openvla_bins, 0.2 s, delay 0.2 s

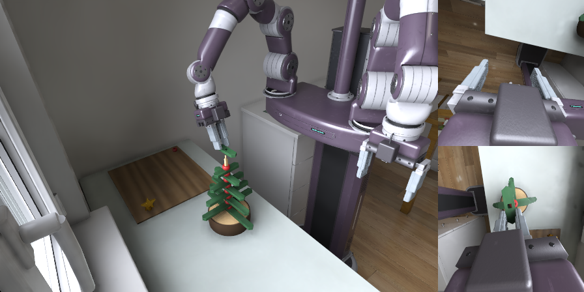R 8 -6 862, 30 93 23, -77 37 -52, 21. L 368 80 617, 6 85 52, -58 -39 72, 94. Base. Camera 1529, -6 -85 -52

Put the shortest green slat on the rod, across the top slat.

128 133 131 128 128 128 34 128 128 128 128 128 128 255 128 128 128
